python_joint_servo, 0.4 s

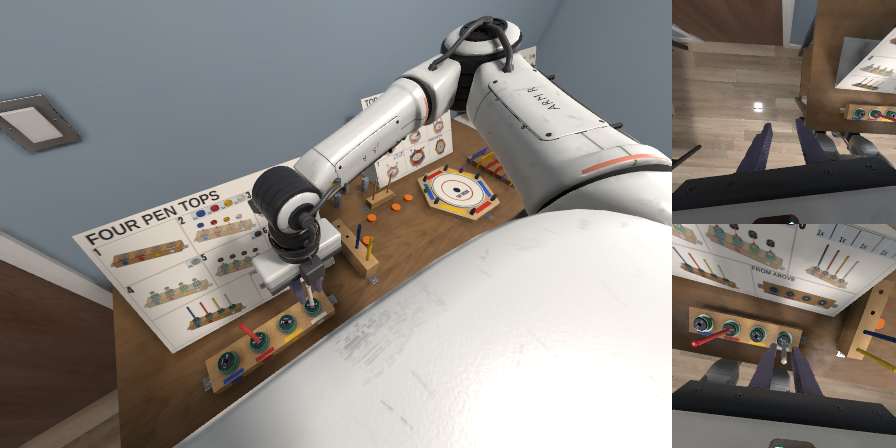R joints 100 32 -109 128 -92 75 -89, 317 -102 126, 0 0 -100, 6 -100 0, 28. L joints 117 84 -91 115 -76 112 -135, 340 410 308, 0 0 -100, 20 -98 0, 44. Torso joints 383. Base. Head -34 51. Camera 133 -43 567, 52 -36 -77, -56 -83 0
right.servo_j([1.739, 0.563, -1.898, 2.230, -1.602, 1.301, -1.558])
right.gripper.move(0.028)
left.servo_j([2.037, 1.461, -1.590, 2.002, -1.329, 1.949, -2.353])
left.gripper.move(0.044)
torso.move(0.383)
base.move(0.000, 0.000, 0.000)
head.move(-0.600, 0.883)

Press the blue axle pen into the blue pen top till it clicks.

right.servo_j([1.781, 0.578, -1.855, 2.239, -1.535, 1.335, -1.574])
left.servo_j([2.037, 1.461, -1.591, 2.003, -1.329, 1.948, -2.353])
head.move(-0.598, 0.884)
